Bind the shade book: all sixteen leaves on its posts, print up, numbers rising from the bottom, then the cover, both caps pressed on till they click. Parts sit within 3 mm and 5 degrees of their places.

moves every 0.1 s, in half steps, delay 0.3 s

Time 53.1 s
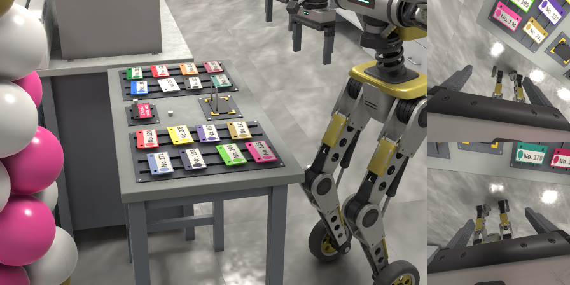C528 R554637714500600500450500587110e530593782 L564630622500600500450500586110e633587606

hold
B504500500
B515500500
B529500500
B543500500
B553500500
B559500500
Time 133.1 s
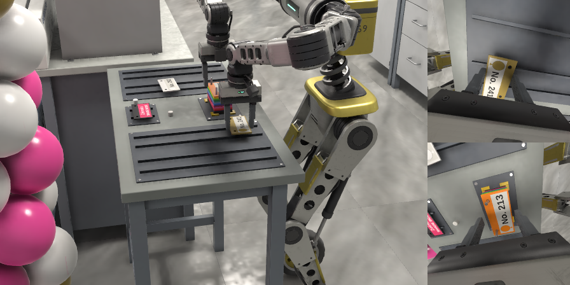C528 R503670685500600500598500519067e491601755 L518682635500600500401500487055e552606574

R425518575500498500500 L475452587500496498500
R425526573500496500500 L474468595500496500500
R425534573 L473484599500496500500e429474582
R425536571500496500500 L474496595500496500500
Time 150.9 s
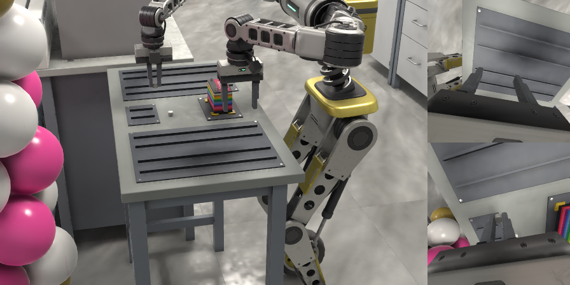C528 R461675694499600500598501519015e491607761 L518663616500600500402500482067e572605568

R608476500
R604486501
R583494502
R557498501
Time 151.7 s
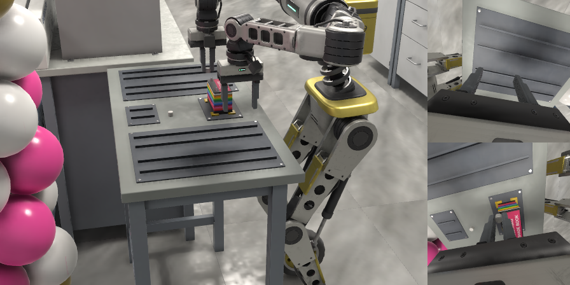C528 R499666695500600500598500519015e494600767 L518663616500600500402500482067e572605568

R502504490
R503508482
R503510482
R502512488
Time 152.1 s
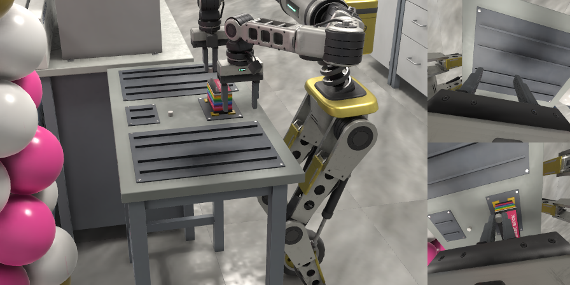C528 R499666695500600500598500518015e493600766 L518663616500600500402500482067e572605568

R501514494
R500516498e499500496
R500516500
R500516500
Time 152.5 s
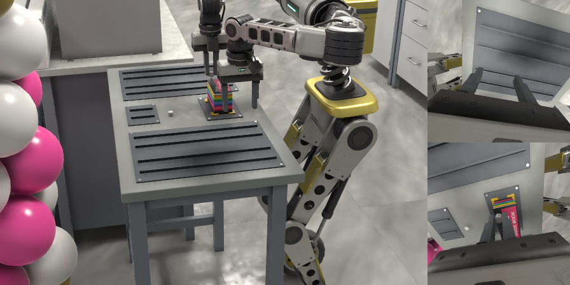C528 R500668692500600500598500518015e493601763 L518663616500600500402500482067e572605568

R500514500
R500512500
hold
hold
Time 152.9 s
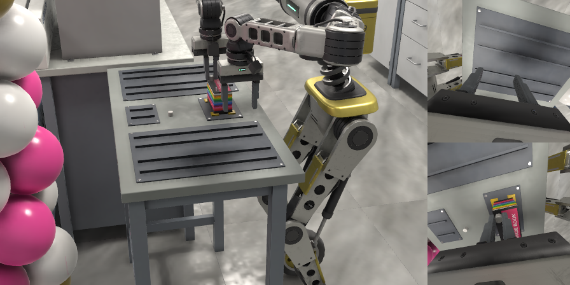C528 R499671692500600500598500518015e492601762 L518663616500600500402500482067e572605568

R500504500
R500498500
R500496500
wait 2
R500498500500500500521
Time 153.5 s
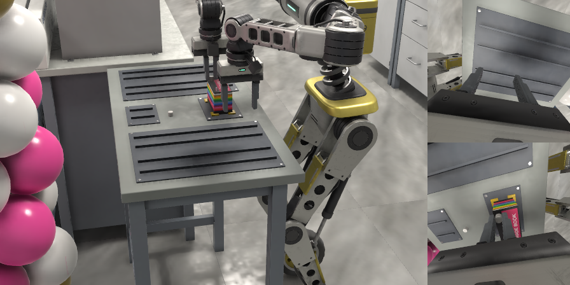C528 R499671692500600500598500518015e492601762 L518663616500600500402500482067e572605568

hold
hold
hold
hold
hold
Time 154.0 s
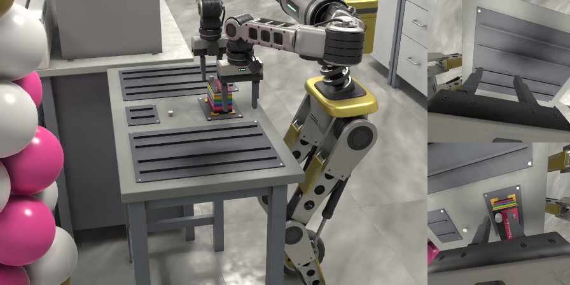C528 R500671692500600500598500518036e492601762 L518663616500600500402500482067e572605568

hold
R498486500
R493472497
R472468478
R446476461
R430492450
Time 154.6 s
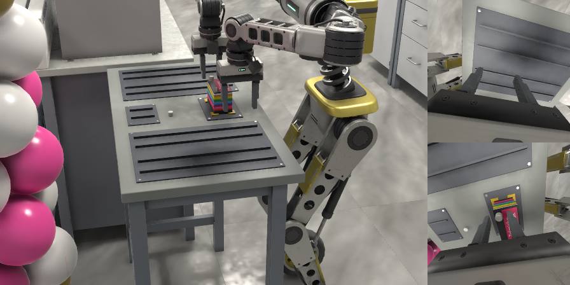C528 R499668691500600500598500518036e493600762 L518663616500600500402500482067e572605568

R425512447
R428534450
R434554453
R439562456
